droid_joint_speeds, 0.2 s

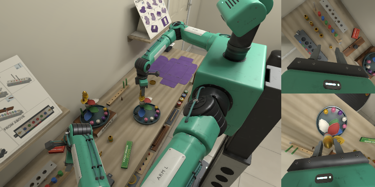R joints 84 31 -103 112 79 -77 43, 490 -84 202, 0 0 -100, -64 77 0, 38. L joints 53 83 -66 117 55 -75 -100, 514 515 254, 33 27 -90, 65 -76 1, 51. Torso joints 777. Base. Camera 72 670 975, 37 -64 -67, -87 -49 0

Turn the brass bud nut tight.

[0.08, -0.02, -0.09, -0.01, 0.05, 0.07, -1.96, 0.66, 0.00, 0.00, 0.00, 0.00, 0.00, 0.00, 0.00, 0.54, -0.001, 0.000, 0.000, 0.00]
